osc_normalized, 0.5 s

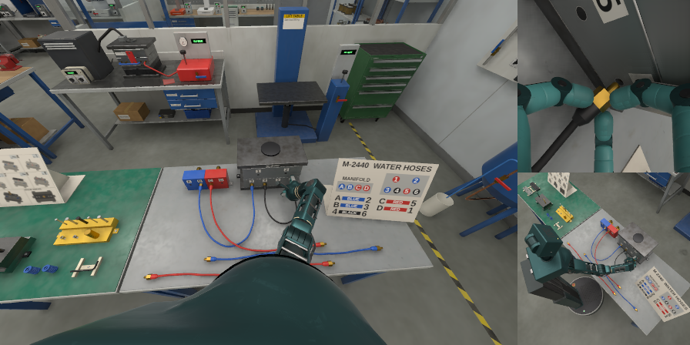R 656 -38 51, 72 13 -69, 55 -72 43, 18, tips 0 -19 136, 13 8 136, -15 9 136. Base. Camera 105 17 819, 61 14 -78, 22 -98 0

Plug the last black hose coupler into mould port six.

[-0.043, -0.010, -0.001, 0.000, 0.000, 0.000, 0.96, 0.000, -0.010, 0.007, 0.026, 0.018, 0.021, -0.016, 0.004, 0.015, 0.000, 0.000, 0.000]
